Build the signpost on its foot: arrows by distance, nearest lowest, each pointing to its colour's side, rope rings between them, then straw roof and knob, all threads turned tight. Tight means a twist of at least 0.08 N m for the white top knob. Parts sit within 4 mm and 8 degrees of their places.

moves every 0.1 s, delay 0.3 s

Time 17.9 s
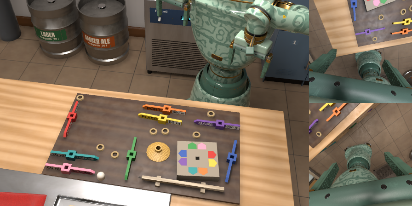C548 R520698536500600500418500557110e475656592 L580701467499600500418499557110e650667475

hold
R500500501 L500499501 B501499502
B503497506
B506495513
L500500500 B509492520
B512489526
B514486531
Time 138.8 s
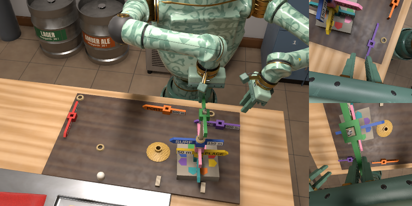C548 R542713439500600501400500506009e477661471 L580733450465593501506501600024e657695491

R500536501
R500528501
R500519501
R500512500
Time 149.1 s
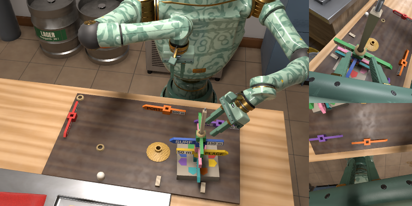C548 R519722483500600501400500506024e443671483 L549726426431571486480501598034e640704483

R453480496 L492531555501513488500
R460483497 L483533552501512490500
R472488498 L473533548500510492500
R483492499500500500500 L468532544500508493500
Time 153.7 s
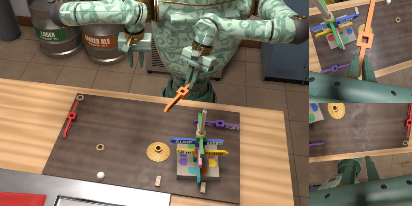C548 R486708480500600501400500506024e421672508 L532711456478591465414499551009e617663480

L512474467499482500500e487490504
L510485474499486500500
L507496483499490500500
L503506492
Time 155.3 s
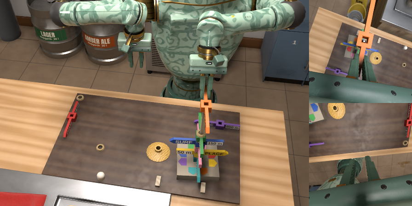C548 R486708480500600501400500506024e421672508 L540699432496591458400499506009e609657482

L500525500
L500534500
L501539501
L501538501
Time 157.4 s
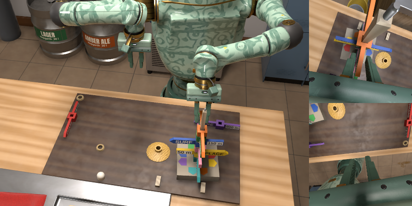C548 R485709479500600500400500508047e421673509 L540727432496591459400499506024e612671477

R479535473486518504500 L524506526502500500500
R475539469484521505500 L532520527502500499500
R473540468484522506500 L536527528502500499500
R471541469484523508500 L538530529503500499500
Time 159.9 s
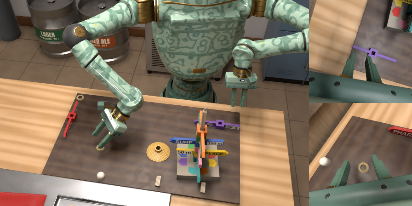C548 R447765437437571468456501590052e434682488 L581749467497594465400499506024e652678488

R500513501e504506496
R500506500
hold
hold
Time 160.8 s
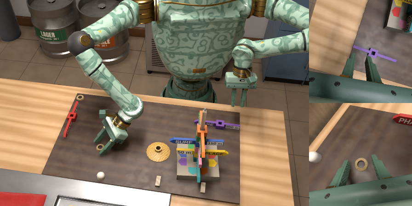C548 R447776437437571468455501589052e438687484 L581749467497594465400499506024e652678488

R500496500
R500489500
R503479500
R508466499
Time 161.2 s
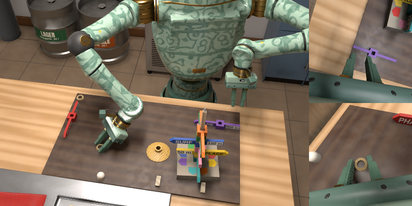C548 R447776438437571468455501589031e438686484 L581749467497594465400499506024e652678488

R517457497500499500500
R529455496
R538455494500499501500
R542456493
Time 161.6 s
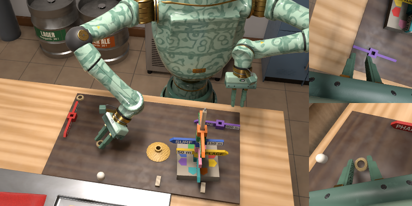C548 R449767437437571467455501589031e437681486 L581749467497594465400499506024e652678488

R543456493500499500500
R542457493
R543457493500498500500
R544458493500498500500
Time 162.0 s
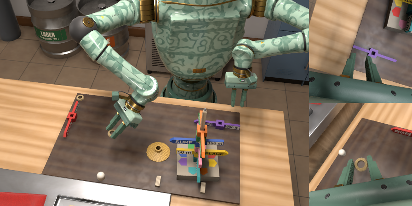C548 R464748435438570466453501588031e444669482 L581749467497594465400499506024e652678488

R545459492500498500500
R546461492500497500500
R548462492500496500500
R549463491500495500500e537485498
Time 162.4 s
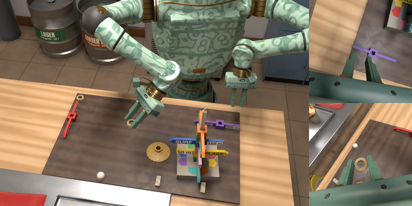C548 R485727431439571465451501587031e461655478 L581749467497594465400499506024e652678488

R550465491500494500500
R551467491500494500500
R552468491499494500500
R552469491499493500500
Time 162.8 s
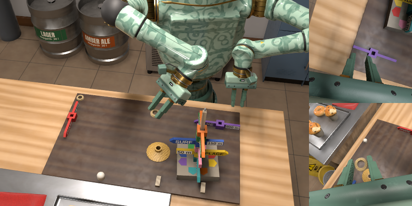C548 R504713428441571462446500584031e474649477 L581749467497594465400499506024e652678488

R548473491500493499500
R541481493500494499500
R529492495499495500500
R516504497
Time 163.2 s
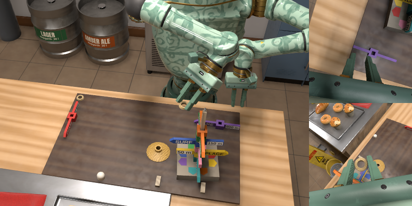C548 R527699424444571457439500579031e493644478 L581749467497594465400499506024e652678488

R505509498
hold
hold
R500499501
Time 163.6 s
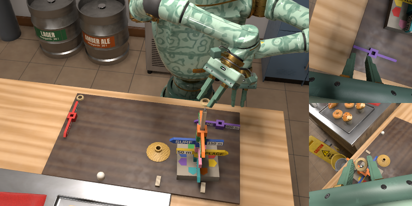C548 R540695421447571453433500575031e504645480 L581749467497594465400499506024e652678488

hold
R500501501
R499504500
R499507500
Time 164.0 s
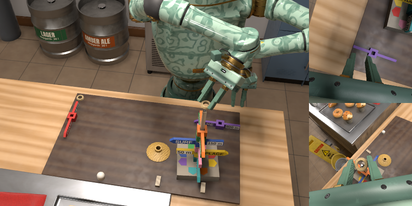C548 R540697421448571453433500575031e505646479 L581749467497594465400499506024e652678488

R500509500
R500511500
R500512501e497509494
R499514501
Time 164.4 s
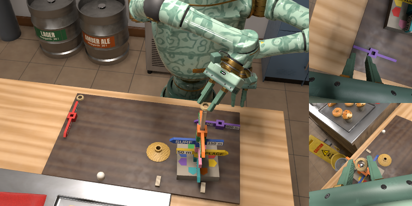C548 R540699421447571453433500575031e504647479 L581749467497594465400499506024e652678488

R499519501
R500525500
R501534501
R500536501
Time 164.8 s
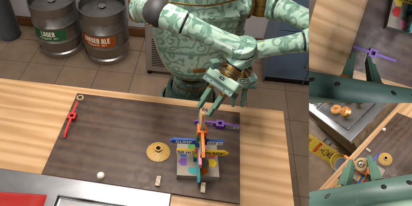C548 R540705421448571453433500575031e504650476 L581749467497594465400499506024e652678488

R500529501
R500520501
R500513501
R500507501
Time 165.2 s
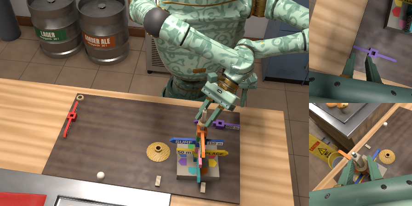C548 R540719421447571453434500575031e504657473 L581749467497594465400499506024e652678488

R500503501
R500500500500500500513
hold
hold
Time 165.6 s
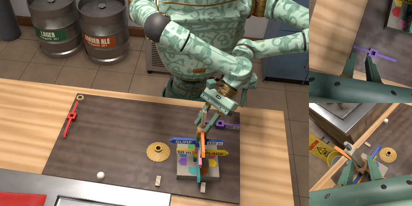C548 R540724421448571453433500575031e505661471 L581749467497594465400499506024e652678488

hold
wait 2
L506500499
L513500496
L525499492
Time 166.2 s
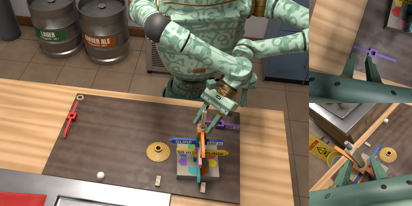C548 R540724421447571453433500575044e505661471 L581749467497594465400499506024e652678488

R501499502 L537499488
R504497505 L546499485
R509494509 L551500484
R517490516 L553500483
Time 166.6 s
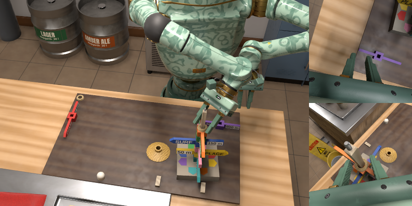C548 R540724421448571453433500575044e505661471 L588749464497594465400499506024e658679492

R522488523501502499490 L553499483
R520495527503506496500 L548499485499500499500
R514506528506510493500 L541499487
R507519530508515489500e497516492 L528499490
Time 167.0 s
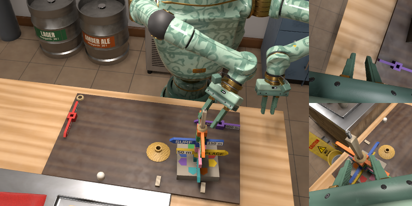C548 R546721426448571453434500575043e508659473 L611749457497594465400499506024e673683508

R505527532509520485500e486525487 L517499494
R504534536510524481500 L508499498
R506539541510527478500 L502499500
R507543542508528477500
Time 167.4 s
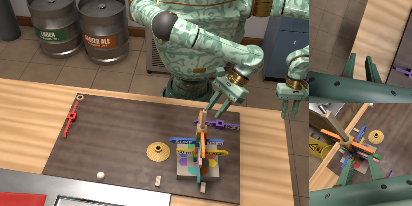C548 R551726439451581469448501585034e511661473 L626749451497594465400499506024e680685519

R508544539505527477500
R507544533502524479500
R506542527501520482500
R505538520500515487500e478549505
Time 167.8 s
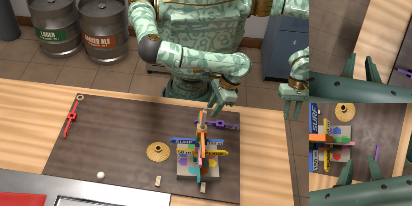C548 R555743456473596496485500599034e499678466 L627749451498593465400500506024e680685520

R503533514500510491500
R502524509500506494500
R501514506499504496500
R501506503
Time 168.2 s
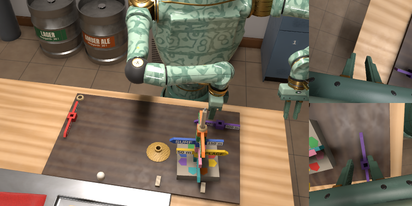C548 R557760466496600501513500599034e487701466 L627749451498593464400500506024e680685520

R500502501
hold
hold
R499506500
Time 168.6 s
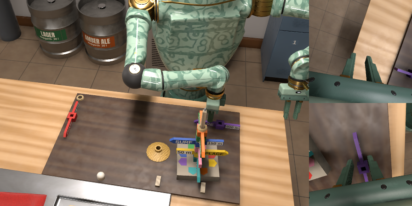C548 R558765468501600500518500598034e484709468 L627749451498593464400500506024e680685520

R499513500
R499520500
R500522500
R500519500
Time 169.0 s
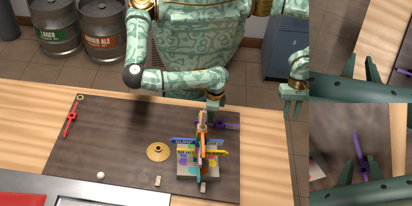C548 R558768468501600500518500598034e484709468 L627749451498593464400500506024e680685520

R500512500
R500506501
hold
hold
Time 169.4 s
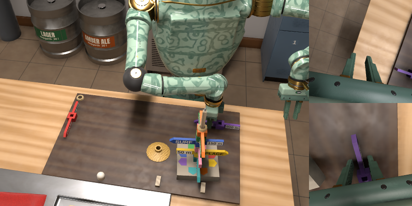C548 R558776467501600500518500598034e484714469 L627749451498593465400500506024e680685520

hold
R500499500500500500466
hold
hold
hold
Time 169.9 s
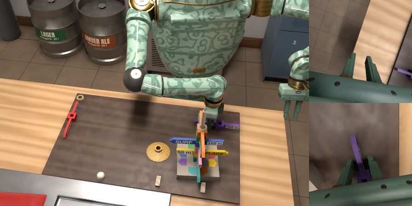C548 R558777468501600500518500598033e484715470 L627749451498593464400500506024e680685520

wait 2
R499496500
R499490500
R499480500
R497468499
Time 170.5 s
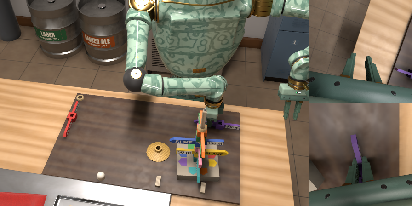C548 R558777468501600500518500598009e484715470 L627749451498593465400500506024e680685520

R492458498
R485452495501499500500
R480449493e481470496
R477448492500499501500e480470498
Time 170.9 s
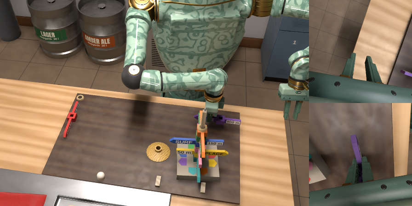C548 R556766467501600500518500598009e483710468 L627749451498593464400500506024e680685520

R477448491500498501500
R477448489
R478449486501499500500
R479450481501498500500
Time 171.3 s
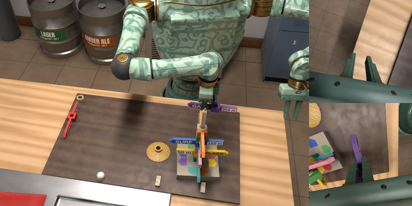C548 R546741463501600500515500599009e473693467 L627749451498593464400500506024e680685520

R481452475
R484454470499498501500
R487458466499497501500
R490462460500497500500
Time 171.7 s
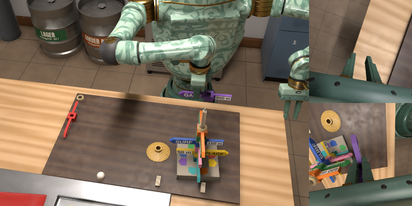C548 R538722457501600501513499599009e467682468 L627749451498593464400500506024e681685520

R492465456500498500500
R493468455499498500500
R495474459498497500500
R496483466
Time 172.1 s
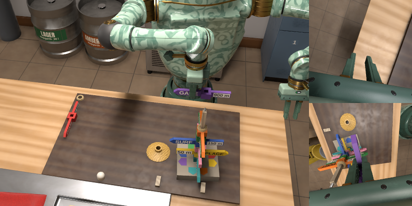C548 R533705441500600502509498600009e468667471 L627749451498593464400500506024e681685520

R497494477499499501500
R499506488
R500509496
R500505499
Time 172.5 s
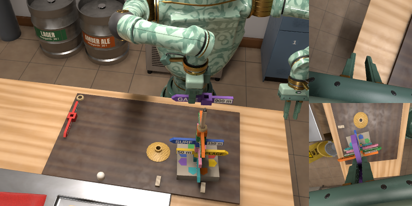C548 R530695424500600501506499600009e479658472 L627749451498593464400500506024e680685520

hold
hold
R500503501500499499500
R500506501
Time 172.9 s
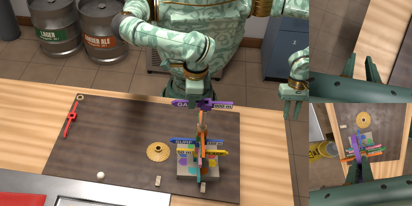C548 R530698422500600500506500600009e479660471 L627749451498593465400500506024e680685520

R499508502
R500510502499500500500
R500511501e495511497 Le500501500
R500512500
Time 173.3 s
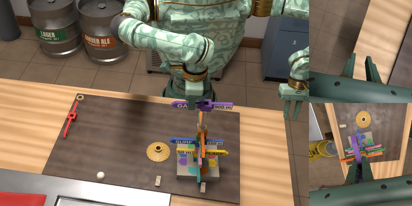C548 R531700422501600501505499600009e478661471 L627749451498593465400500506024e680685520

R500514500
R500518501
R500527501
R500534501
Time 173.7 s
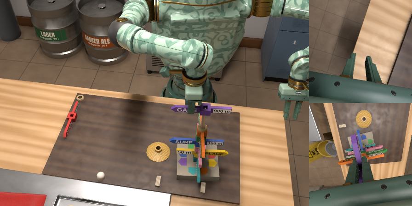C548 R531705422501600500505500600009e476665470 L627749451498593465400500506024e681685520

R500530501
R500522501
R500515501
R499509501
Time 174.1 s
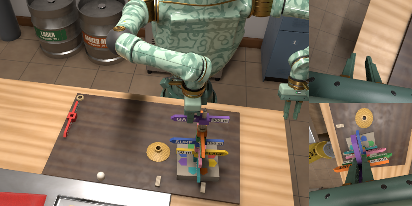C548 R531717423501600500505500600009e474671468 L627749451498593465400500506024e681685520

R499504500
R500501500500500500515
hold
hold
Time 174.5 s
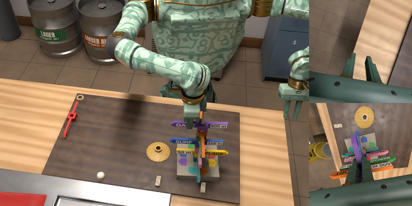C548 R531723423501600500505500600009e473676468 L627749451498593464400500506024e681685520

hold
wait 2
R496493501
R492486501500500500528
R484478503500502500500
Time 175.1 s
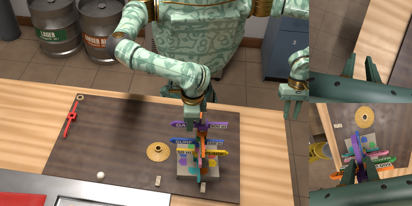C548 R531723423501600500505500600024e473676467 L627749451498593465400500506024e681685520

R477474507500505502500
R471484513501511506500
R468498520502517509500
R461508528503523511500
